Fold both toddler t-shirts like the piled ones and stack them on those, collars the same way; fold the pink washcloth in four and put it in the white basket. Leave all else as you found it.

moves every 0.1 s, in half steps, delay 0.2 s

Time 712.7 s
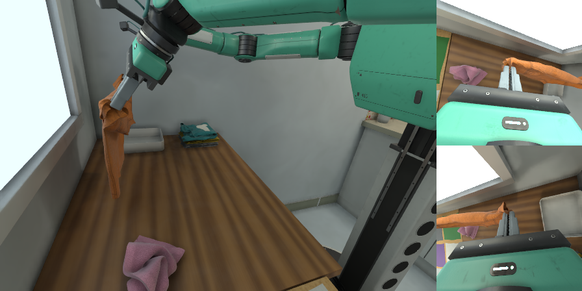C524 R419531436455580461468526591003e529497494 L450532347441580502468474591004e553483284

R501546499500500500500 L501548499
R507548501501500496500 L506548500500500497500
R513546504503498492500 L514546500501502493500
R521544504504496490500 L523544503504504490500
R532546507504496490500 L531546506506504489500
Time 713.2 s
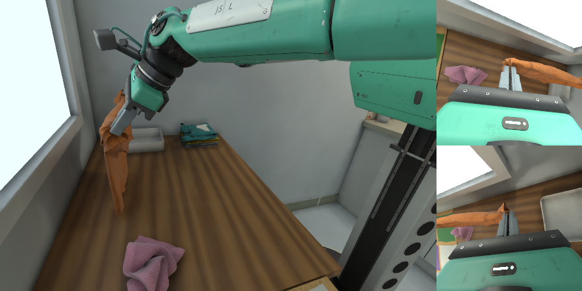C524 R418545436457582462468526591003e529501492 L450546347443582503468475591004e553489285

R540544512504498487500 L538544510506502489500
R547544516504496487500 L545546514504502487500
R551544517504496487500 L549544516503504489500
R555542519503496489500 L555546516503504489500e507520493
R561542519503496489500 L559544517504504487500e509520492
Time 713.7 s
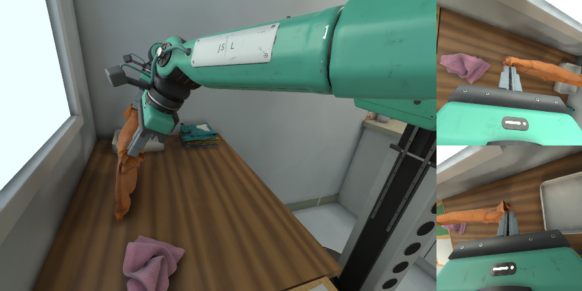C524 R428558440467587464468526591003e532506496 L460559350452587508468474591004e554495283

R562538520504496487500 L562540517504502487500e509520492
R562538520504498487500 L564538519504504487500e509522492
R561534519504498487500 L559534517506504489500e507520493
R559530520504496487500 L556530517506502489500
R555524519504496487500 L555526516504502487500
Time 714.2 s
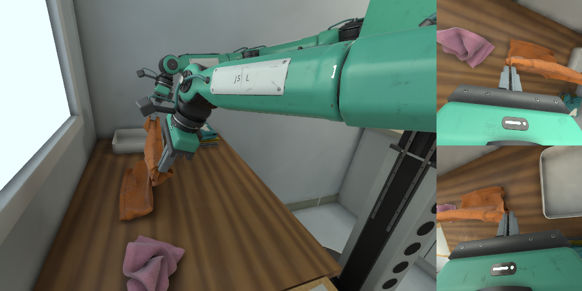C524 R442568445477591466468526591003e539509505 L474569355461591512468474591004e557500280

R552522516503496489500e514502517 L555524516504504487500
R549520516504496490500e513500516 L551520514503504489500
R549518516504496490500e511500514 L549522513504504490500
R549518516503498489500e511502514 L548520514504502490500
R548518514503498489500 L548518514504502490500
